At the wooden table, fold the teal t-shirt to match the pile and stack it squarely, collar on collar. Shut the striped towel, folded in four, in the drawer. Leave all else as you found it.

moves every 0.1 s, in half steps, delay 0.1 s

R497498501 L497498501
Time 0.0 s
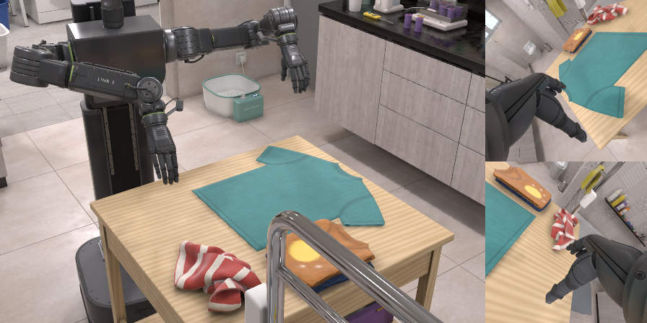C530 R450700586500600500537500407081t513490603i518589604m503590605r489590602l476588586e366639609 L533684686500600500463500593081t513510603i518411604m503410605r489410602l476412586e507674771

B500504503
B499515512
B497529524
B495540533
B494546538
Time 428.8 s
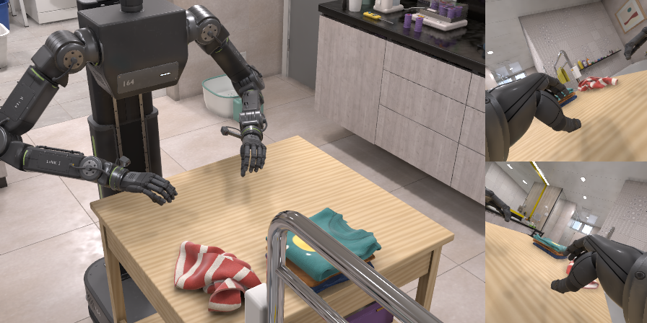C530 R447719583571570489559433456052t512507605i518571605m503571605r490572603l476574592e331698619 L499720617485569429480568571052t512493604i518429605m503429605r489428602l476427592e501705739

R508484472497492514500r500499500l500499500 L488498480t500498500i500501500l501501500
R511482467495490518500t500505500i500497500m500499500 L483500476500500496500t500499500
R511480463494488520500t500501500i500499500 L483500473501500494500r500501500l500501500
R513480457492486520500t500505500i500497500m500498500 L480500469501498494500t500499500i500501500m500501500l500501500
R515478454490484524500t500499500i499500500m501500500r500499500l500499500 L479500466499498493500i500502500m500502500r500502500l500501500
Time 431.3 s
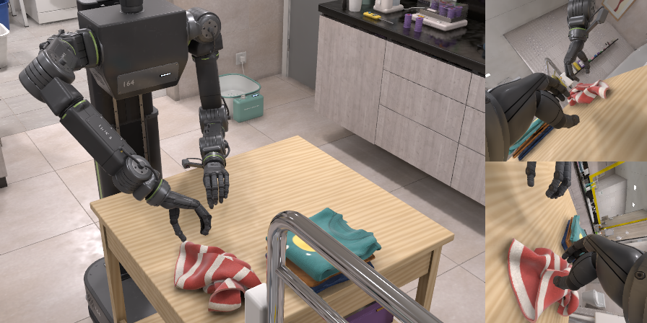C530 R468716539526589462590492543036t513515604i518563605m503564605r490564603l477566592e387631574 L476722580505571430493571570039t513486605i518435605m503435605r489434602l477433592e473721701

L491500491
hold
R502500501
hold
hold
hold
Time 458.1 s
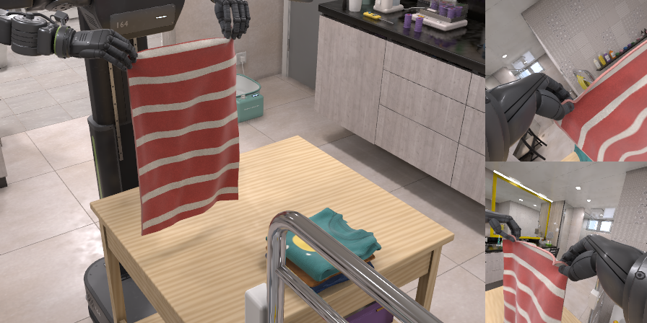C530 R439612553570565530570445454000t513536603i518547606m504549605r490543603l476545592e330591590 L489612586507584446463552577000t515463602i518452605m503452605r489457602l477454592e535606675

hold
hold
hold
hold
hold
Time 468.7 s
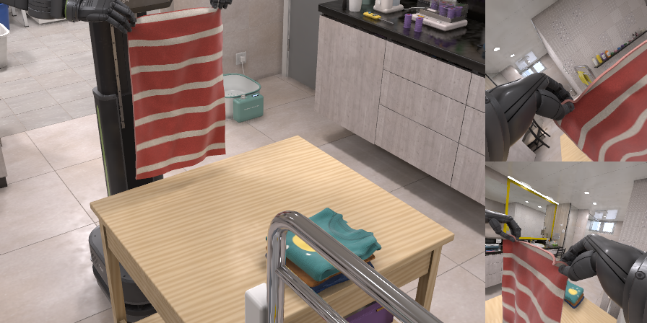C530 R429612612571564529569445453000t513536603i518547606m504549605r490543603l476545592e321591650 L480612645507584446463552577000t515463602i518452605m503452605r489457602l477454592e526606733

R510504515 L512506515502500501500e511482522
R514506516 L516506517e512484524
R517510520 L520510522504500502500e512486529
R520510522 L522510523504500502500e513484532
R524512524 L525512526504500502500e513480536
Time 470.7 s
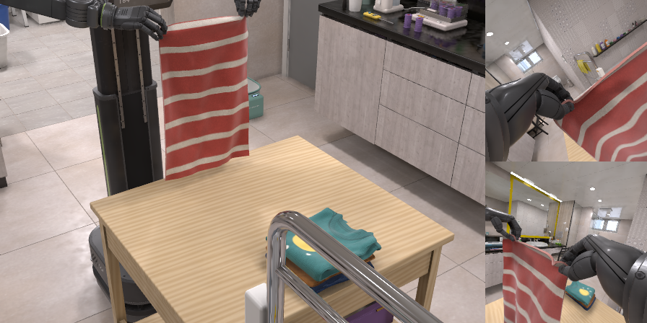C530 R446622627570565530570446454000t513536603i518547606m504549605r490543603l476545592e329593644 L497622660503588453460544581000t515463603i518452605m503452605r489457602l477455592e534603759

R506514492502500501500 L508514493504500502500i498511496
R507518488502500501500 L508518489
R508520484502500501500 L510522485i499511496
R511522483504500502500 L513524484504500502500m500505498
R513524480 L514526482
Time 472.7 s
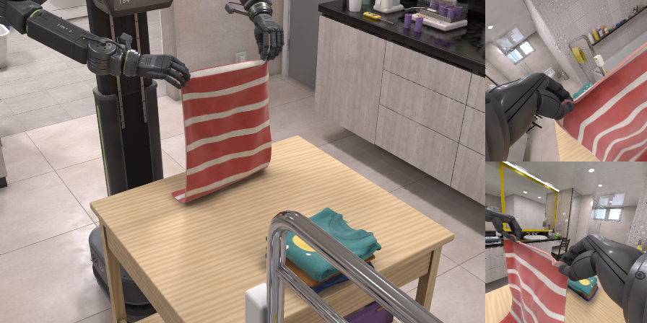C530 R461646606566566536573454450000t513536603i518547606m504549605r490543603l476545592e352606634 L512646639498592461458534584000t515463603i518452605m504453605r489458602l477455592e531613747

R519534467 L521534468
R519532469499500502500 L521532468
R518530471 L519528472
R518528474 L518528474
R517526475 L517526475
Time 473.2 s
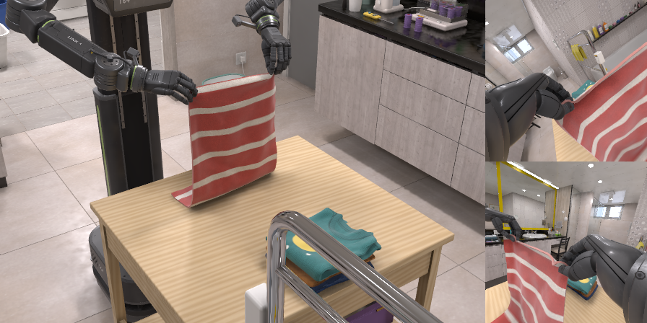C530 R465653599566566537574455450000t513536603i518547606m504549605r490543603l476545592e362611633 L517653632497592462458533584000t515463603i518452605m504453605r489458602l477455592e529615742

R514522478 L516524479
R513520480500502500500 L513522480
R511518483 L511518483
R509516487 L510516485
R507512488 L508512489
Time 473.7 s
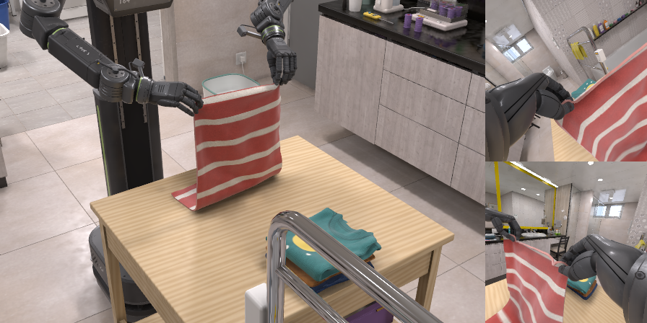C530 R469658594566566537574455449000t513536603i518547606m504549605r490543603l476545592e370615633 L520658628497592462458533584000t515463603i518452605m504453605r489458602l477455592e527617738

L505508494
hold
hold
L499498502
hold
hold
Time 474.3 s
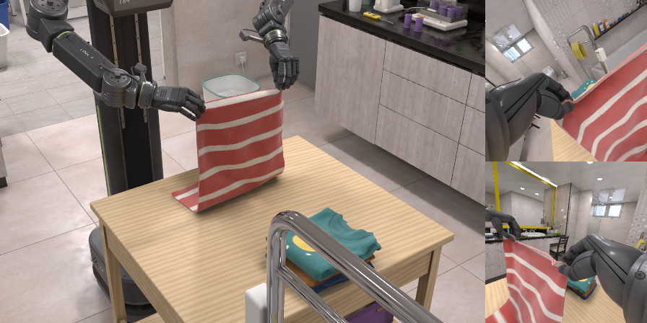C530 R470660592566566536573455449000t513536603i518547606m504549605r490543603l476545592e373616634 L521660626497592462458533584000t515463603i518452605m504453605r489458602l477455592e526618737

hold
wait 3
B506500500
B517500501
R501502498 B528500502
B535500502
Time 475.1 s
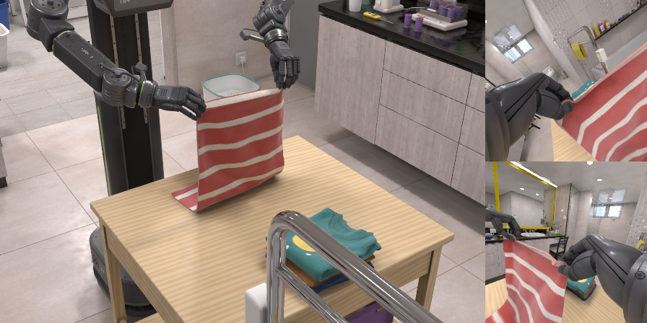C530 R471659590566566536573454449000t513536603i518547606m504549605r490543603l476545592e375616631 L522659624497592461458534584000t515463603i518452605m504453605r489458602l477455592e528618734

B539500502
B539500502
B535500502
B528500502
B517500501
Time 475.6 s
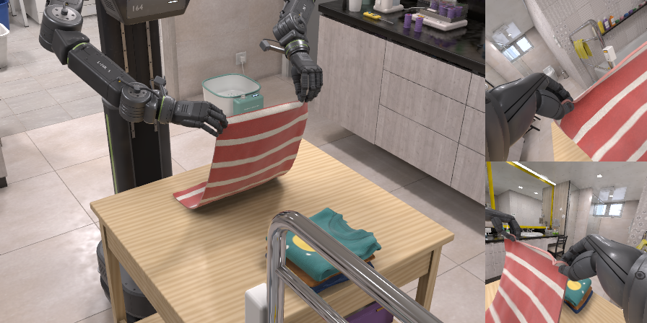C530 R485660572565566537574455450000t513536603i518547606m504549605r490543603l476545592e386616614 L536660606497593462457533584000t515463603i518452605m504453605r489458602l477455592e539618718

hold
hold
R495494509 B500500500
hold
hold
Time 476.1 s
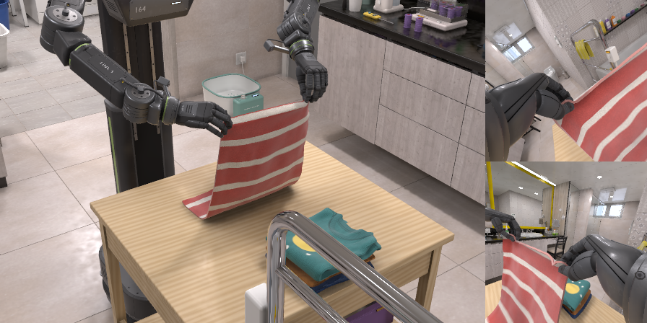C530 R486659570566566537574455450000t513536603i518547606m504549605r490543603l476545592e388616610 L537659604498592462457534584000t515463603i518452605m504453605r489458602l477455592e542618715

hold
hold
hold
hold
hold
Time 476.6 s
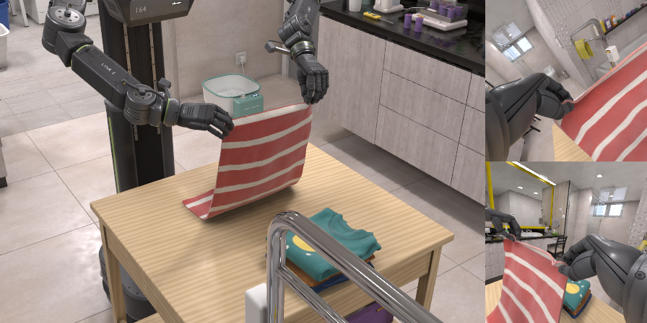C530 R487660569565566537574455450000t513536603i518547606m504549605r490543603l476545592e389616610 L538660603497592462457533584000t515463603i518452605m504453605r489458602l477455592e541618715

hold
hold
hold
hold
hold
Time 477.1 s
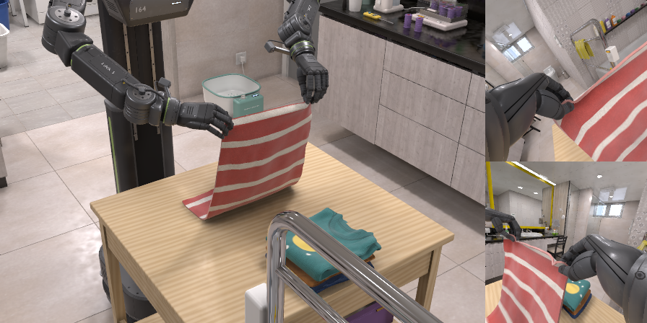C530 R487660569565566537574455450000t513536603i518547606m504549605r490543603l476545592e389616610 L538660603497592462457533584000t515463603i518452605m504453605r489458602l477455592e541618714

hold
hold
hold
hold
hold
hold
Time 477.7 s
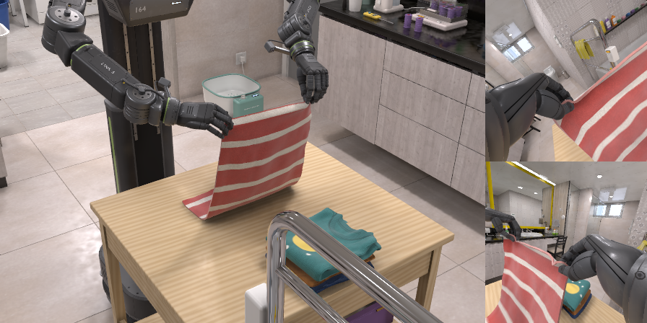C530 R487660569565566537574455450000t513536603i518547606m504549605r490543603l476545592e389616610 L538660603497592462457533584000t515463603i518452605m504453605r489458602l477455592e541618715

hold
R496502503 L498504504
R496516503e508520502 L498516504e498518495
R498536504e510538503 L499536502e497536496
R499554502e512554502 L499554502e496552495
R499558502e511560501 L499558502e497556496
R499558502e508562502 L499558502e497558496
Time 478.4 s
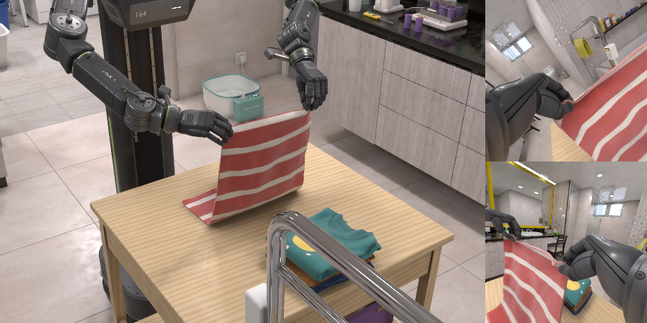C530 R487664570565566537574455450000t513536603i518547606m504549605r490543603l476545592e390621610 L538664604497592462457533584000t515463603i518452605m504453605r489458602l477455592e541623714

R498556504e506560501 L498556504e497558496
R496550503e506556501 L498550504e499556497
R496540503e503548499 L498540504e500548496
hold
hold
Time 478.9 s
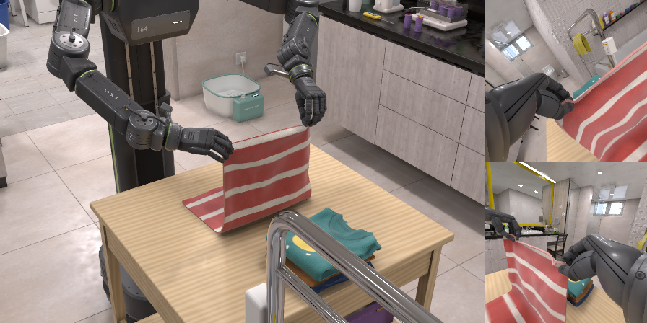C530 R487676569565566537574455450000t513536603i518547606m504549605r490543603l476545592e390632610 L538676604497592462457533584000t515463603i518452605m504453605r489458602l477455592e541634714

hold
hold
hold
hold
hold
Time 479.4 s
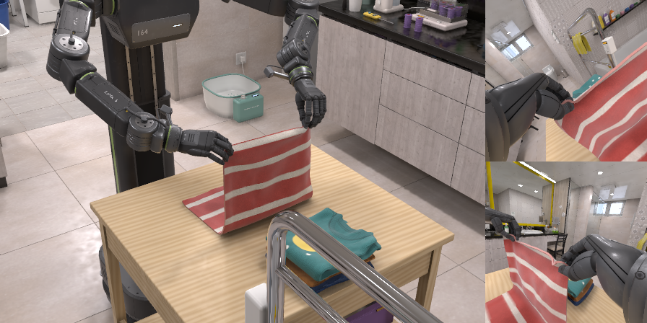C530 R487677569565566537574455450000t513536603i518547606m504549605r490543603l476545592e389634610 L538677604497592462457533584000t515463603i518452605m504453605r489458602l477455592e541636714

hold
R498498504
hold
hold
hold
hold
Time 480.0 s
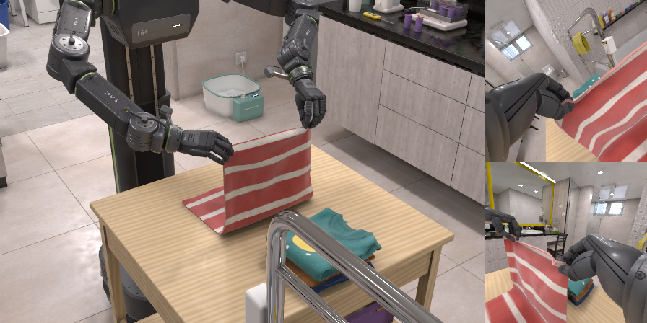C530 R487677569565566537574455450000t513536603i518547606m504549605r490543603l476545592e389634610 L538677604497592462457533584000t515463603i518452605m504453605r489458602l477455592e541636714

hold
R501502498496498498500 L501502503496498498500
R503506495495496497500 L500506504495498497500
R507510490491496495500 L502510505492496494500
R508512489492496494500 L502512505492494494500
R508514489490496493500 L503514506490494493500
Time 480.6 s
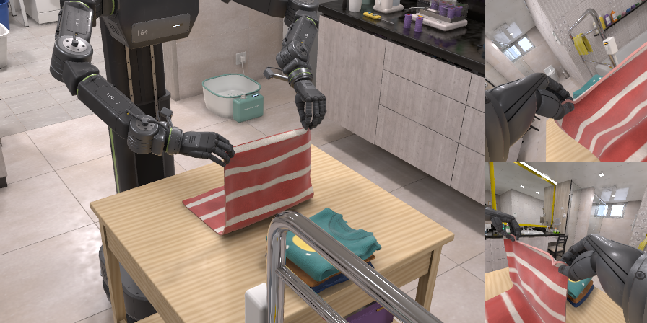C530 R488678568566566537574453452000t513536603i518547606m504549605r490543603l476545592e392635610 L538678604499592460456536583000t515463603i518452605m504453605r489458602l477455592e541637715

R507514488490496493500 L502516505489494494500
R507516488489496492500 L502518505488494493500
R505518491489496492500 L502520505489494492500
R503522495490496493500 L502522505490496493500
R501522498490498493500 L501524507490498493500
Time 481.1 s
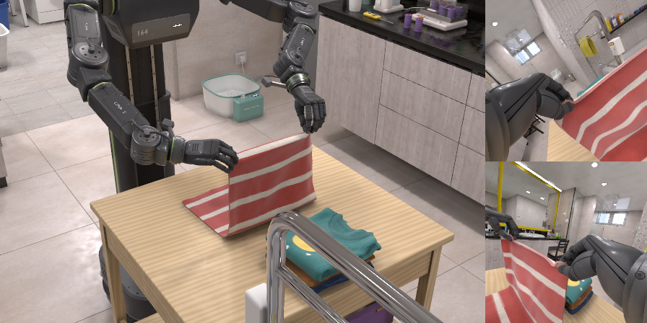C530 R490681565568565534573446458000t513536603i518547606m504549605r490543603l476545592e401641614 L539681604505588454455544578000t515463603i518452605m504452605r489458602l477455592e540643717

R498524504491498495500 L499524506492498494500
R495524509491500495500 L495528509492498494500
R491526513493500496500 L493530510494498495500
R487528516494500495500e497520510 L491528513494500495500
R484528517494500495500e479518500 L488528514493500496500
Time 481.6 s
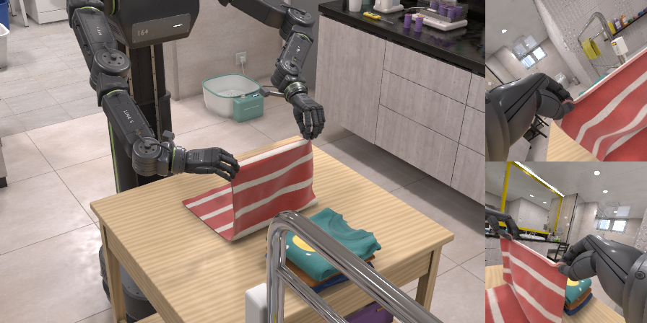C530 R490687565570564532571441462000t513536603i518547606m504549604r490543603l476545592e412647619 L539687605510585449456550575000t515463603i518452605m504452605r489458602l477455592e538649719

R483528520e463516492 L487530516494500495500
R482526522495500497500e454512489 L485528519493500496500
R480524526493500496500 L484528521494500495500
R478524529494500495500 L482530526494500495500
R477524531494500495500 L481530528494500495500
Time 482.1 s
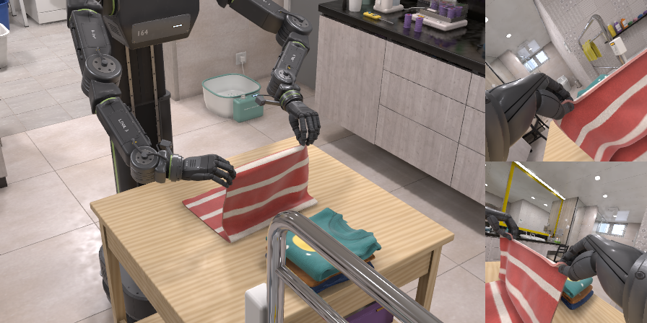C530 R488693567572563529569437465000t513536603i518547606m504549604r490543603l476545592e405650618 L536692607512583445458554573000t515463603i518452605m504452605r489458602l477455592e536655722

R476526533494500495500 L480530530493500496500e490526519
R476528533494500495500 L478530529493500496500
R475528530494500495500 L480532530494500495500
R475530530493500496500 L478534529494500495500
R476532533493500496500 L478534529
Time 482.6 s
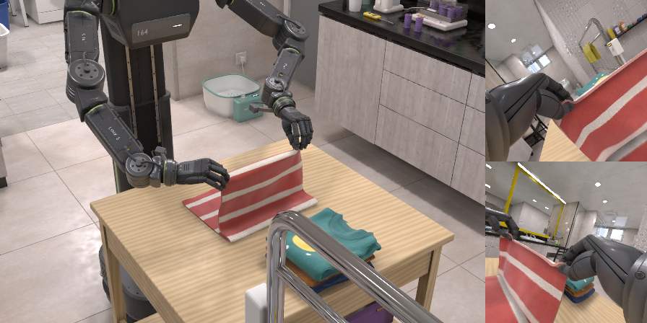C530 R484699573574562526567433467000t513536603i518547606m504549604r490543603l476545592e395653617 L532699613515580442460559570000t515463603i518452605m504452605r489458602l477455592e534661727

R474532532493500496500 L477532531493500496500
R476532533494500495500 L477534531493500496500
R474532532494500495500 L479534532494500495500
R474532532494500495500 L477534531494500495500
R476532533496498495500 L477534531494500495500
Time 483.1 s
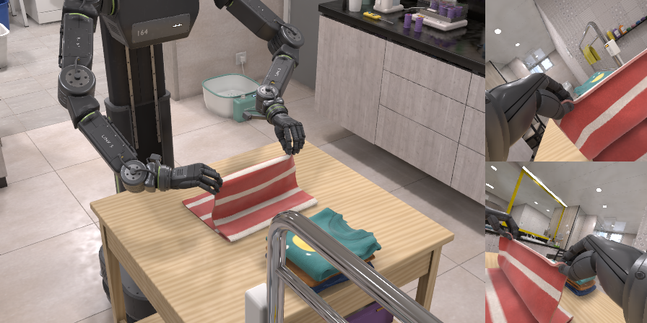C530 R480706578576560523565430470000t513536603i518547606m504549604r490543603l476545592e389658619 L528706618517577438462563568000t515463603i518452605m504452605r489458602l477455592e531667732

R476532533496498495500 L477534531494500495500
R476530533494500495500 L477534531e484520518
R475530530 L479532532495498497500e484518517
R475530530493500496500 L477530531493500496500e485518515
R477528531 L477530531493500496500
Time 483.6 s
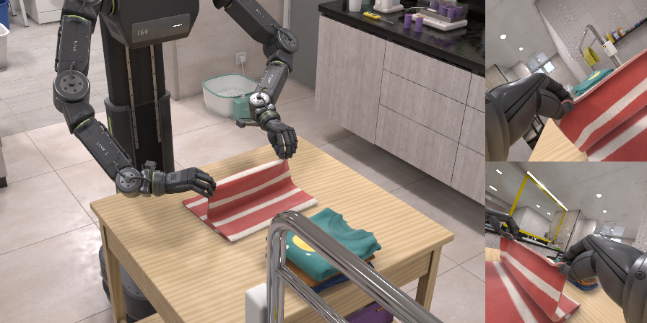C530 R475713584578559521562427473000t513536603i518547606m504549604r490543603l476545592e384662622 L524712624520574436463566565000t515463603i518452605m504452605r489458602l477455592e528672736

R477528531496500495500 L478530529494500495500
R478526529496500495500 L480528530
R478526529496500495500 L481528528496500495500
R479524527495500497500 L481526528495500497500
R480524526495500497500 L480526526495500497500
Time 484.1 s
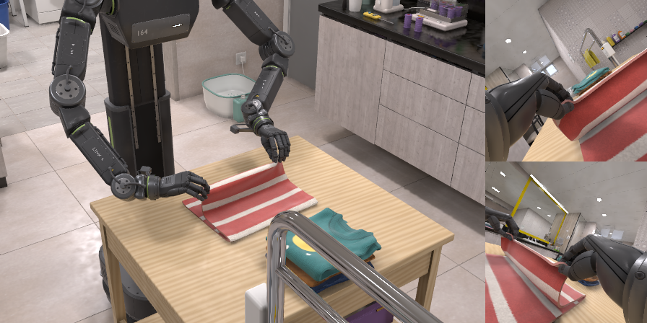C530 R471718590580557519560424476000t513536603i518547606m504549604r490543603l476545592e381666625 L520718629522571433466570563000t515463603i518452605m504452605r489458602l477455592e525675740

R481522524495500497500 L480522526495500497500
R481520524496498495500 L481522524496500495500
R482518522496498495500 L483518523
R484518521 L486518522497500496500
R485514519496500498500 L487516520496500498500
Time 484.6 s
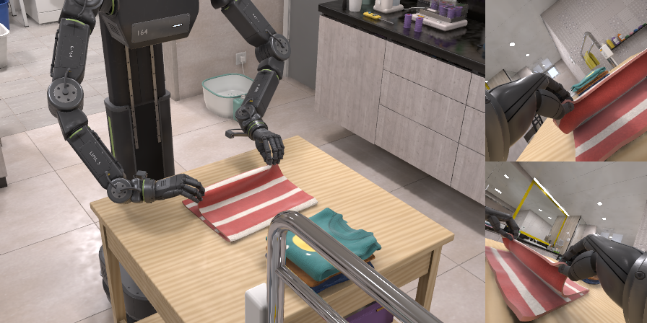C530 R467723594581556518559422478000t513536603i518547606m504549604r490543603l476545592e378669627 L516723634523568431467573560000t515463602i518452605m504452605r489458602l477455592e522678742

R485514519496500498500 L488514519496500498500
R486512518496500498500 L489512517496500498500
R487510516496500498500 L489512517496498498500
R490508515496500498500 L490510515
R491508513 L491508513496500498500
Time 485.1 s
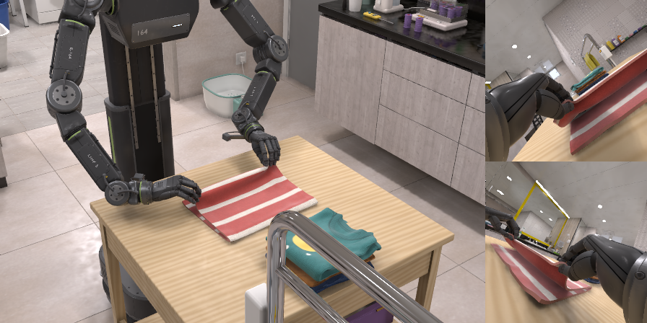C530 R465726597582555516558421480000t513536603i518548606m504549604r490543603l476545592e377671629 L514726637524566429468574559000t515463602i518452605m504452605r489458602l477455592e520679744

R492506511497500496500 L492506511
R493504510 L494506511
R495502506 L495504509498500499500
L497502505
hold
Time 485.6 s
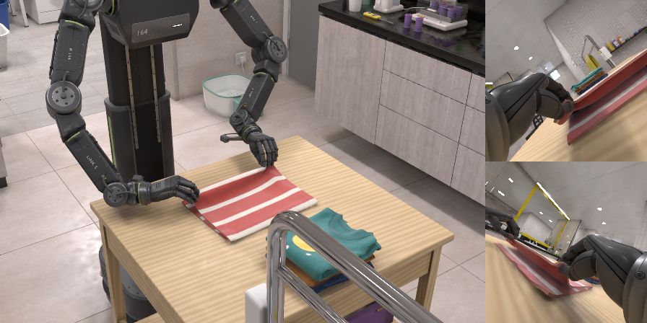C530 R464728599583554515556419481000t513536603i518548606m504549604r490543603l476545592e376673631 L512728639525565428469576558000t515463602i518452605m504452605r489458602l477455592e519680745

hold
hold
R496502503503500504500 L498502504504500502500
R495506504506500505500 L497504505507500504500
R495510506510500507500 L496508507510500507500
R494512508511500510500 L496512507511500508500
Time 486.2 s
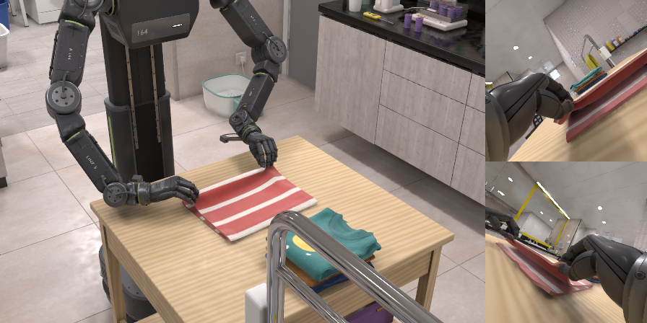C530 R463728600582555516557420480000t513536603i518548606m504549604r490543603l476545592e376672631 L512728639524566429468575559000t515463602i518452605m504452605r489458602l477455592e519680745

R494512508512500511500 L496512507513500509500
R495510506511500508500 L496510507511500508500
Rt501511495i499491496m500497499r500502500l500501500 Lt500491496i499508497m500504498r500498500l500499500
R499500502t500501499i499498498m499500500r500505500l500505500 L501500503t499501500i499502499m500500499r500494500l500495500
R502496501t500491501i499504500m500503501r500510500l500507500 L503496499t498510502i499497500m500496500r500492500l501495500
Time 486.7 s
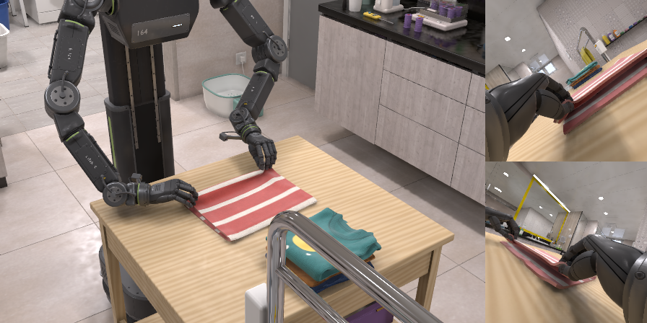C530 R462731601579558521562425475000t513536603i518548606m504549604r490543603l476545592e375672630 L511731640520572434465568564000t515463603i518452605m504452605r489457602l477455592e519680746

R503494499i499502500m500502501r500506500 L504494497i499498500m500497500l500495500
R504492500t500487501i500507500m500506500r500507500l500507500 L502494496t499513501i500494500m500494500r500492500l500494500e506496492
R504492500t500495501i500503500m500502500r500503500 L502494496t499505500i500497500m500498500r500496500l500495500
R504492500t500494500i500506500m500505500r500506500l501507500 L502494496t500506500i500494500m500494500r500494500l500493500
R503492499t500498500i500503500r500504500l501504500 L501494498t500502500i500497500m500497500r500497500
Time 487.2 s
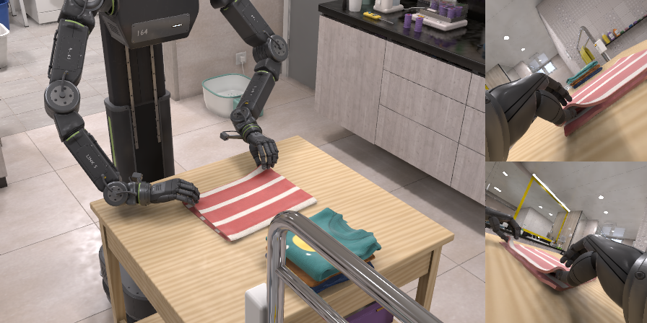C530 R463730601579558521562426474015t513525604i518553605m503553605r490553603l476554592e375672630 L512730640520573435464568564015t513475604i518447605m504447605r489447602l477448592e520679745

R503494499t500496500i500505500m500505500r500505500l500505500 L501494498t500505500i500495500m500495500r500495500l500494500
R502494501t500498500i500502500m500502500r500502500l500502500 Lt500503500i500498500r500497500
R496496500t500497500i500502500m500503500r500503500l500503500 L498496504t500503500i500498500m500497500r500497500l500497500
R489498499i500502500 L497498510t500502500i500498500m500498500r500498500l500498500
R483500498t500498500m500502500 L493500517
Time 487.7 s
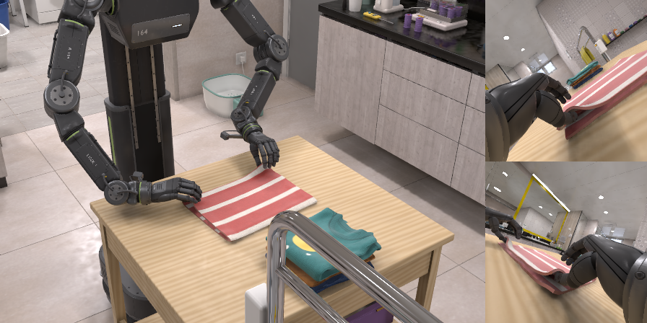C530 R464729600579558521562426474025t513520604i518558605m503558605r490559603l477560592e375671630 L512729639520573435464568564026t512480604i518442605m503441605r489441602l477439592e520679745

R477500497t500498500i500502500m500502500r500502500l500502500 L492502523t500502500i500498500m500498500r500498500l500498500
R473500495t500498500m500502500 L491502527
R470500493t500497500i500502500m500503500r500503500l500503500 L491500529t500503500i500497500m500497500r500497500l500497500
R465496493t500497500i500503500m500503500r500503500l500503500 L490496531
R463490492 L489492535t500503500i500497500m500497500r500497500l500497500
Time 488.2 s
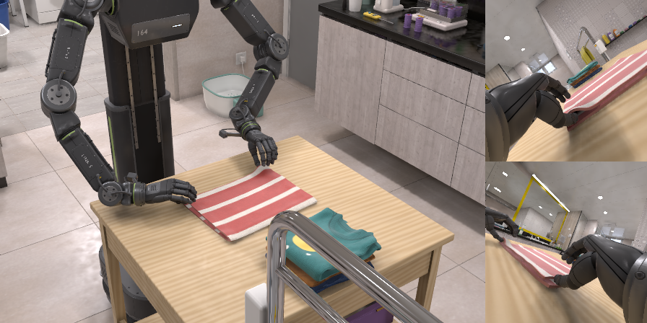C530 R459729599579558521562426474032t512517604i518561605m503562605r490562603l477563592e373671629 L511730643520573435464568564032t512483604i518439605m503438605r489438602l477437592e521679748

R461480493t500495500i500505500m500504500r500504500l500504500e467478489 L488486536t500504500i500496500m500496500r500497500l500496500
R463472494t500497500i500502500m500502500r500502500l500502500 L489478537i500497500m500498500l500497500
R469468495502500501500t500495500i500505500m500505500r500505500l500505500 L490474531t501505500i500496500m500496500r500496500l500496500
R477470497t500498500i500502500m500502500r500502500l500502499 L493472526502500501500t501503500i500498500m500498500r500497500l500498500
R484470496503500504500t500495500i500505500m500505500r500505499l500504500 L494470520503500504500t500505500i500496500m500495500r500495500l500496500
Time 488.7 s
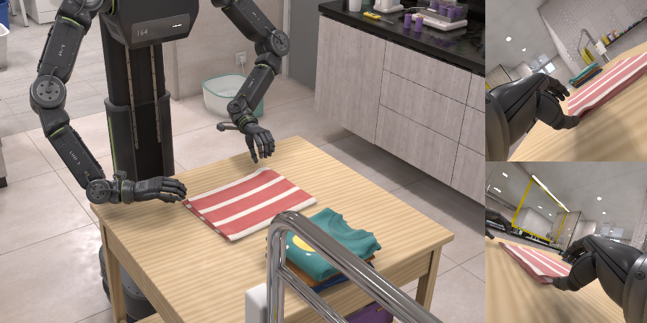C530 R452726597579558521562426474042t512512604i518566605m503566605r489567603l477568592e366667628 L509727650520573435464568564042t512488604i518434605m503434605r489434602l477431592e522677754

R488470498504500505500t500498500i500502500m500502500r500502499l500502500 L497470514504500505500t500502500i500498500m500498500r500498500l500498500
R492470498508500506500t500495500i500505500m500505500r500505500l500504500 L497470510506500505500t500504500i500495500m500496500r500496500
R494470499510500507500t501498500i500502500m500502500r500502500l500502500 L498470508510500507500t500502500i500498500m500498500r500498500l500498500
R494472499511500508500t501496500i500504500m500504500r500504500l500504499 L499470506511500508500t500504500i500496500m500496500r500496500l500496499
R496474500513500509500i500502500m500502500r500502500l500502499 L499470506513500509500t500502500i500499500m500498500r500498500l500498500e523476499
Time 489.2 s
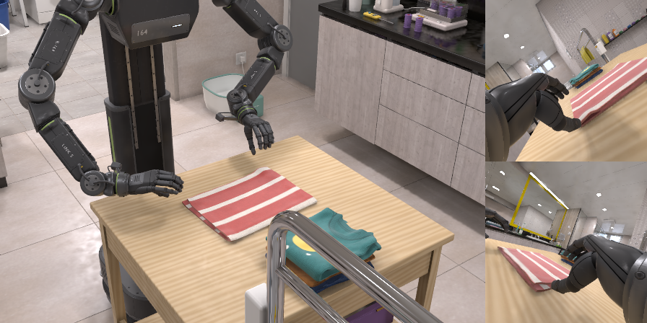C530 R450720596576560523564429471053t512507604i518572605m503572605r489573602l477574592e360662626 L508721652518576437462564567052t513493604i518428605m503429605r489428602l477427592e525674757

R496476500514500512500t500496500i500503500m500503500r500503500l500502499 L500472504515500510500t500503500i500497500m500497500r500497500l500497499
R497476501514500512500t500498500 L500474504514500512500
R497478501513500509500t500498500i500502500m500502500r500502500l500504499 L499476502512500511500t500503500i500497500m500497500r500498500l500498499
R499480502513500509500t500498500 L498480504512500511500
R500482500511500508500m500501500r500501500 L499482502511500508500r501498500
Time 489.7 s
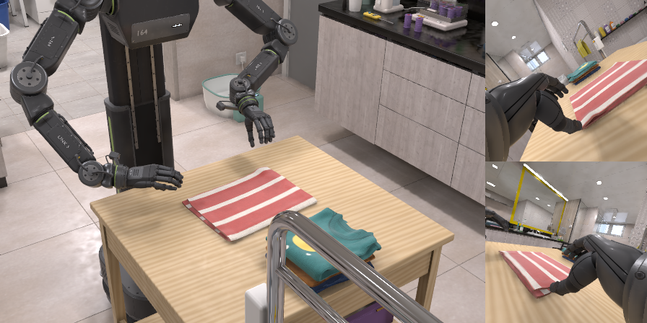C530 R449716596572563529569437465060t513503604i518575605m503576605r489576602l477575592e357656624 L508716653512583445458555572059t513496604i518425605m503425605r489425602l477424591e529669757

R500486500510500507500t500499500 L499484502510500507500
Lr500499500
hold
hold
hold
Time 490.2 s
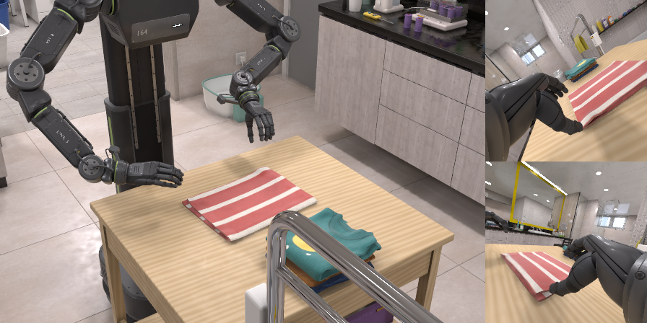C530 R449714596569564532572442461062t513502604i518576605m503576605r489577602l477577591e356654623 L508714653509586450455548575062t512498604i518424605m503424605r489423602l477425592e531667756

hold
R504498500500504504500i500501500m500501500r500501500l500502499 L502500496504506500500t500501500i500499500m500499500r500499500l499496499
R509498500498508508500t500498500i500502500m500502500r500502500 L504500488506510501500t500502500i500498500m500498500r500498500l499495498
R516496499498514512500 L507498479509514500500
R521498500499518515500t500498500i500502500m500502500r500502500l499504499 L508498472511518501500t500502500i500498500m500498500l500497499
R525498500497522519500i500502500 L508498468513522500500t500502500i500498500m500498500r500499500l500497499
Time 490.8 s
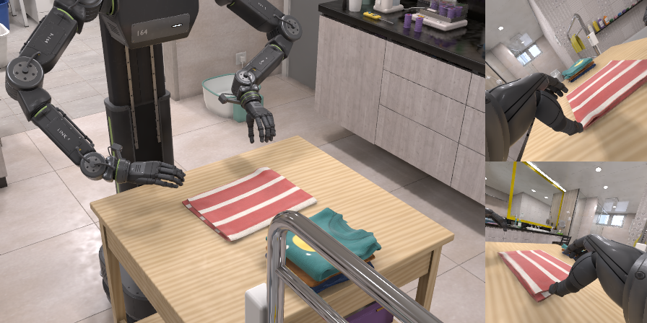C530 R450714596568567530573445459065t513501604i518578605m503578605r489578602l478577591e355653623 L508714652506588452458546578065t512499604i518422605m503422605r489421602l477423591e532666755

R530498500497524523500t500498500i500503500m500503500r500502500l499504498 L510500464515526501500t500502500i500498500r500498500l500496499
R534498500496528525500t500498500r500502500 L511500458518530500500t500502500i500498500m500498500r500497500l500497499
R539498498497530528500t500498500i500502500m500502500r500503500l500502499 L511500454518532500500t500502500i500498500m500498500
R541500499498532530500t500498500i500502500m500502500l500501500 L513500450519536499500t500503500i500497500m500497500r500498500l500497499
R544502498497532532500t500497500i500502500m500502500r500503500 L511502449522538498500t500502500i500498500
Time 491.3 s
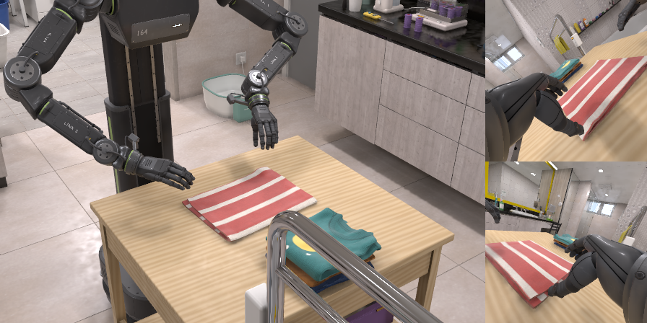C530 R456714595561577517572455447071t513498604i518581605m503581605r489581602l476581589e354654624 L510715644498592462473536589071t512502604i518419605m503419605r489418602l477419589e536661747

R546504499498532535500i500502500m500502500l500502499 L512504447521542495500t500502500i500498500m500497500r500497500l500498499
R548506498498534535500t500498500i500502500m500502500r500502500 L510504447521542495500t500502500i500498500l500498499
R549506497498534535500t500498500i500502500m500503500r500502500l500503499 L508504446519544494500t500503500i500498500m500497500r500497500l499497498e518416392
R550508495499536536500t500498500i500502500r500502500 L506506446519544494500e510402379
R550510495499534536500t500498500m500502500r500502500l500503499 L507510447518544491500t500502500i500498500m500498500r500498500l499497499e496388362
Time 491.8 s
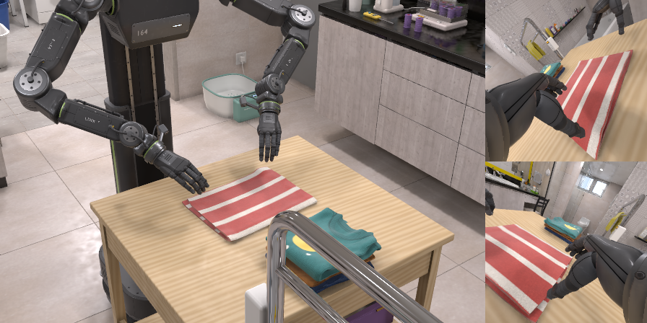C530 R465716593544590505567471432078t513494604i518585605m503584605r489585602l477583588e361662626 L511717634492597477501523597079t512506604i518415605m503415605r489415602l477417588e541650730

R551514493499534536500t500498500i500502500m500502500r500503500l500502499 L506518449516542490500i500498500m500498500r500498500
R550524495500532534500m500502500 L513522450513538489500t500501500i500498500m500498500r500498500l500497498
R549530497501530532500t500498500m500503500r500502500l500502499 L518524453511536488500t500502499m500498500r500498500l500498499e421402341
R545538496500526530500i500502499m500502500 L519528456509536487500i500499500e417448370
R542540497501524528500i500503499r500501500 L511532463511536488500i500498499m500498500r500498500l500499499e425494406
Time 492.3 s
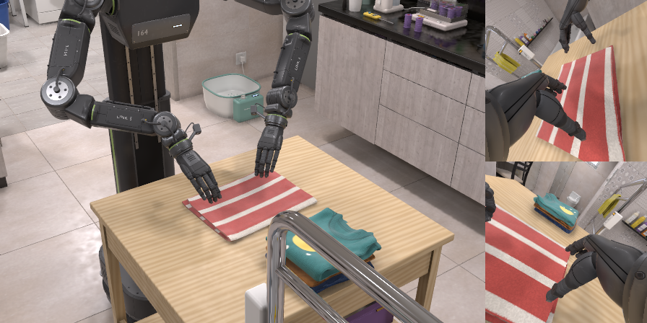C530 R475720592522598498555486418081t513491604i518586605m503588605r489588602l476586587e378668626 L512722624492599489530513594081t512509604i518414605m503412605r489412602l476414586e536629702

R539540498501520523500m500501500 L503536472513534489500e439528436
R537536499502518522500t500499500r500501500 L499538477512528490500i500498499e445542453
R530532498501516519500l500501500 L499534481509524491500l500498499e454546467
R523528499502514514500 L497528485505520494500
R515518501 L498518490
